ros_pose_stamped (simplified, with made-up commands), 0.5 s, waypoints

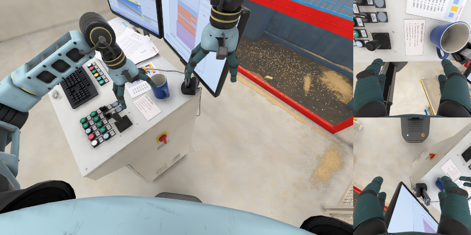R 472 -51 272, 0 0 -100, 0 100 0, 112, tips 19 -66 131, 19 66 131, -19 66 131, -19 -66 131. L 460 195 163, 5 -17 -98, 69 -70 16, 112, tips 19 66 131, 19 -66 131, -19 -66 131, -19 66 131. Camera 124 9 558, 53 6 -85, 12 -99 0
right_pose: {position: {x: 0.4719, y: -0.0513, z: 0.2717}, orientation: {x: 0.000, y: -1.000, z: 0.001, w: 0.001}}
right_gripper: {position: 0.1117}
right_thumb: {thumb_x: 0.0186, thumb_y: -0.0658, thumb_z: 0.1312}
right_index: {index_x: 0.0186, index_y: 0.0657, index_z: 0.1312}
right_middle: {middle_x: -0.0186, middle_y: 0.0657, middle_z: 0.1312}
right_ring: {ring_x: -0.0186, ring_y: -0.0657, ring_z: 0.1312}
left_pose: {position: {x: 0.4602, y: 0.1949, z: 0.1632}, orientation: {x: 0.923, y: 0.374, z: -0.008, w: 0.091}}
left_gripper: {position: 0.1117}
left_thumb: {thumb_x: 0.0186, thumb_y: 0.0661, thumb_z: 0.1310}
left_index: {index_x: 0.0186, index_y: -0.0661, index_z: 0.1310}
left_middle: {middle_x: -0.0186, middle_y: -0.0661, middle_z: 0.1310}
left_ring: {ring_x: -0.0186, ring_y: 0.0661, ring_z: 0.1310}

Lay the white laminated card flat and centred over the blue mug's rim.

right_pose: {position: {x: 0.4719, y: -0.0511, z: 0.2717}, orientation: {x: 0.000, y: -1.000, z: 0.001, w: 0.001}}
left_pose: {position: {x: 0.4648, y: 0.1787, z: 0.1541}, orientation: {x: 0.921, y: 0.384, z: 0.019, w: 0.056}}
